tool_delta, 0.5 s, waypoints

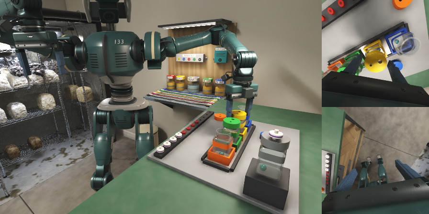R -389 74 595, 0 100 0, -100 0 5, 110. L 299 273 655, 0 100 -1, 97 1 24, 73. Base. Camera 390, -1 34 94, 100 3 0

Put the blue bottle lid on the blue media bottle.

R500500500 L487527469500500480500 B500500500
